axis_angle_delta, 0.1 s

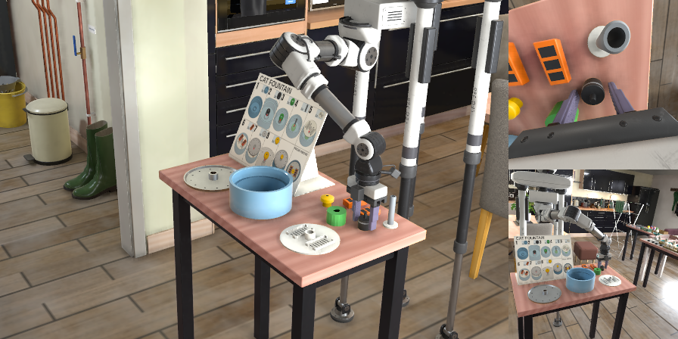R 471 438 821, 0 0 -100, -17 99 1, 54. Base. Camera 1495 1881 1763, -39 -82 -41, -91 42 1

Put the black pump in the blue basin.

position: 0.0 0.0 0.0; gripper: 3.1
base: 0.0 0.0 0.0
